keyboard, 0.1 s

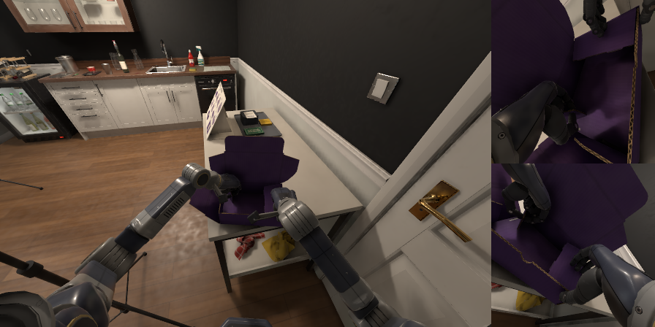R 116 513 359, 9 97 23, -6 -22 97, 55, tips 15 6 125, 21 78 125, 5 72 123, -12 75 122, -27 77 109. L -57 557 446, 0 100 9, -77 5 -64, 0, tips 14 -36 106, 20 -49 107, 7 -45 57, -10 -43 55, -22 -41 51. Base. Head 3 40. Camera 592, 0 64 77, 100 0 0

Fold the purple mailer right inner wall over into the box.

R> f1 k1 l1 x16 thumb 0 2 0 index 0 -2 0 middle -1 -1 0
